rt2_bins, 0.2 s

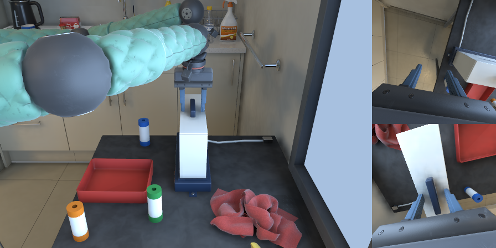R 847 194 992, 0 0 -100, -100 10 0, 50. L 869 446 1024, 0 0 -100, -9 -100 0, 59. Camera 743 -679 1416, 8 87 -48, 100 -9 0

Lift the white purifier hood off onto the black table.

0 128 128 128 127 128 128 232 128 128 128 128 128 128 118
